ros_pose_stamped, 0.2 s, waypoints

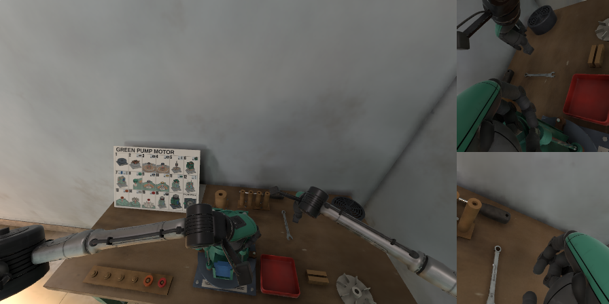R 509 -199 144, 0 0 -100, 94 -34 0, 12, tips 17 28 106, 17 66 108, 6 43 74, -10 40 66, -21 39 60. L 333 -4 214, 1 -1 -100, -71 71 -1, 0, tips 16 -36 106, 22 -57 109, 7 -44 76, -10 -41 68, -21 -40 61. Base. Camera 97 10 693, 82 9 -57, 11 -99 0
right_pose: {position: {x: 0.5091, y: -0.1988, z: 0.1443}, orientation: {x: 0.819, y: 0.573, z: 0.001, w: 0.001}}
right_gripper: {position: 0.0121}
right_thumb: {thumb_x: 0.0171, thumb_y: 0.0276, thumb_z: 0.1065}
right_index: {index_x: 0.0173, index_y: 0.0662, index_z: 0.1076}
right_middle: {middle_x: 0.0063, middle_y: 0.0432, middle_z: 0.0742}
right_ring: {ring_x: -0.0101, ring_y: 0.0401, ring_z: 0.0659}
right_little: {little_x: -0.0210, little_y: 0.0394, little_z: 0.0596}
left_pose: {position: {x: 0.3334, y: -0.0037, z: 0.2144}, orientation: {x: -0.383, y: 0.924, z: -0.005, w: 0.005}}
left_gripper: {position: 0.0000}
left_thumb: {thumb_x: 0.0163, thumb_y: -0.0361, thumb_z: 0.1064}
left_index: {index_x: 0.0221, index_y: -0.0567, index_z: 0.1086}
left_middle: {middle_x: 0.0066, middle_y: -0.0440, middle_z: 0.0760}
left_ring: {ring_x: -0.0098, ring_y: -0.0407, ring_z: 0.0682}
left_little: {little_x: -0.0212, little_y: -0.0403, little_z: 0.0611}
base: {forward: 0.0000, left: 0.0000, turn_left: 0.000}

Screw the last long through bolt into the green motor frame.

right_pose: {position: {x: 0.5094, y: -0.1988, z: 0.1441}, orientation: {x: 0.819, y: 0.573, z: 0.001, w: 0.001}}
right_gripper: {position: 0.0123}
right_thumb: {thumb_x: 0.0165, thumb_y: 0.0279, thumb_z: 0.1064}
right_index: {index_x: 0.0170, index_y: 0.0663, index_z: 0.1080}
right_middle: {middle_x: 0.0063, middle_y: 0.0433, middle_z: 0.0744}
right_little: {little_x: -0.0207, little_y: 0.0395, little_z: 0.0597}
left_pose: {position: {x: 0.3334, y: -0.0038, z: 0.2129}, orientation: {x: -0.383, y: 0.924, z: -0.004, w: 0.005}}
left_thumb: {thumb_x: 0.0161, thumb_y: -0.0477, thumb_z: 0.1002}
left_index: {index_x: 0.0211, index_y: -0.0453, index_z: 0.1015}
left_middle: {middle_x: 0.0066, middle_y: -0.0441, middle_z: 0.0761}
left_ring: {ring_x: -0.0098, ring_y: -0.0407, ring_z: 0.0674}
left_little: {little_x: -0.0210, little_y: -0.0403, little_z: 0.0612}
base: {forward: 0.0001, left: 0.0000, turn_left: 0.000}
